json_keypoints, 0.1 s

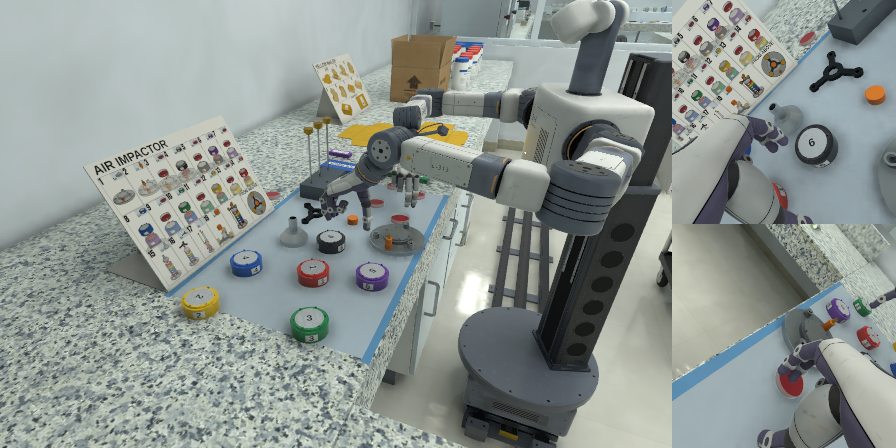R 456 13 48, 0 0 -100, 1 100 0, 63, tips 15 8 124, 24 86 125, 6 86 125, -10 40 66, -21 39 60. L 620 271 111, 0 0 -100, -86 50 0, 81, tips 15 1 124, 24 -95 125, 6 -95 125, -10 -40 66, -21 -39 60. Base. Camera 589 1097 567, 6 -87 -49, -100 -7 0
{"right": {"points": [455.6, 13.4, 167.9, 455.1, -28.3, 48.0, 456.3, 54.5, 47.9], "thumb": [15.2, 7.8, 124.4], "index": [23.5, 85.6, 125.4], "middle": [6.0, 85.6, 125.2], "ring": [-9.8, 40.0, 66.0], "little": [-21.4, 39.1, 59.6]}, "left": {"points": [620.4, 270.2, 230.7, 576.7, 296.1, 110.8, 664.0, 245.2, 110.6], "thumb": [14.7, 1.4, 124.2], "index": [23.8, -94.5, 125.3], "middle": [6.4, -94.7, 125.1], "ring": [-10.0, -40.3, 65.9], "little": [-21.1, -38.5, 59.8]}, "base": [0.0, 0.0, 0.000]}

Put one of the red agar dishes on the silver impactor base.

{"right": {"points": [461.6, 26.8, 166.9, 464.4, -14.9, 47.0, 459.1, 68.1, 46.9], "thumb": [15.3, 7.5, 124.4], "index": [23.5, 85.2, 125.4], "middle": [6.8, 86.1, 125.2], "ring": [-9.7, 40.1, 66.6], "little": [-21.1, 38.4, 59.6]}, "left": {"points": [620.5, 270.4, 230.6, 576.9, 296.2, 110.7, 664.1, 245.2, 110.6], "thumb": [14.7, 1.3, 124.3], "index": [23.9, -95.0, 125.1], "middle": [6.3, -94.7, 124.9], "ring": [-10.1, -40.2, 65.8], "little": [-20.8, -38.6, 60.0]}, "base": [0.0, -0.1, 0.000]}
